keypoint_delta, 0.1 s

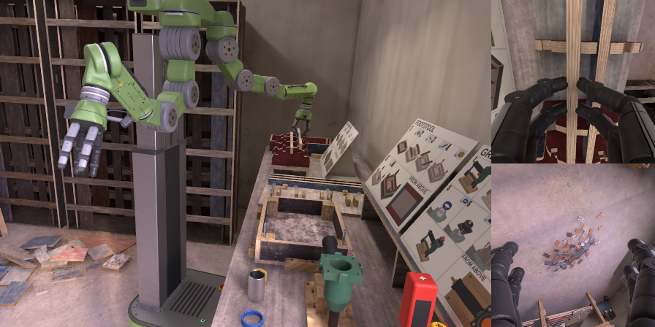R -357 233 733, -10 91 -41, 25 -38 -89, 126, tips 18 -74 147, 18 74 147, -18 74 147, -18 -74 147. L 326 374 1969, -13 99 2, -98 -13 12, 7, tips 19 10 145, 18 -13 146, -18 -13 146, -18 10 145. Base. Camera 571, 1 27 96, 100 -4 0

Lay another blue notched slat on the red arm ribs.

R500500500500500499500501499t500500500i500500500m500500500r500500500 L499500500508501498495499500t500469480i500546466m500546465r500457467 B500500500
